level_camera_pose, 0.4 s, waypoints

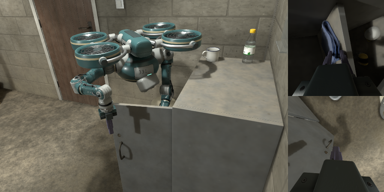R -213 669 843, 0 100 0, -93 0 -36, 0. L 212 926 966, 68 51 -53, -40 86 32, 26. Camera 1435, -3 49 87, 100 7 0
R447667461500600500407500464000 L553732491568551447460586532026

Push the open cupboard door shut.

L552731493567552447459586532027
